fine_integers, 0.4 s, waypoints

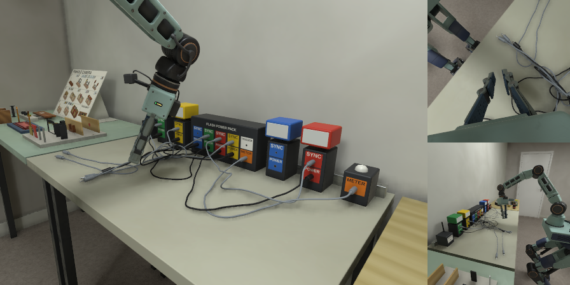R 481 34 91, -25 34 -91, 62 77 12, 22. Base. Camera 115 -565 312, 71 65 -27, 68 -74 2
48145,3410,9121,-8875,-26169,-3468,2173,0,0,0

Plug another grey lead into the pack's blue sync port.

43706,11253,8460,-3354,-26969,-1300,2174,10,19,0
